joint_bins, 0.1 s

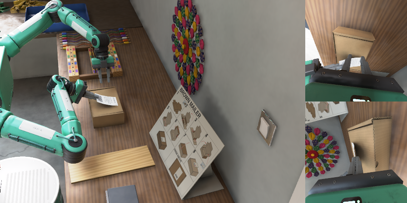R joints 72 26 -77 131 19 -105 172, 551 -44 920, 86 3 -50, -50 -2 -87, 0. L joints 116 29 -111 93 122 -65 148, 611 56 949, 1 -32 -95, 100 4 0, 29. Torso joints 484. Base. Camera 478 -1476 1963, 20 77 -60, 97 -23 3

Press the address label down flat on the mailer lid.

121 127 130 129 121 127 125 0 129 116 124 123 126 125 133 67 128 128 128 128
